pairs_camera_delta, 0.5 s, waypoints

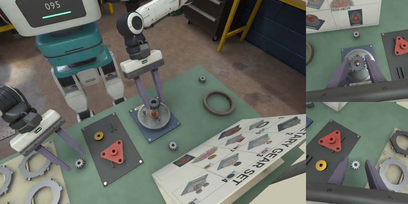R -256 187 536, 45 74 50, -56 67 -48, 48. L 5 -1 589, 27 85 46, -85 43 -30, 48. Camera 591, -2 -59 -81

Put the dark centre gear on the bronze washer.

R: position x=+0 y=+0 z=+0 | L: position x=+0 y=+18 z=+23 rotation rx=-0.1 ry=+0.0 rz=-0.1 grip=-10
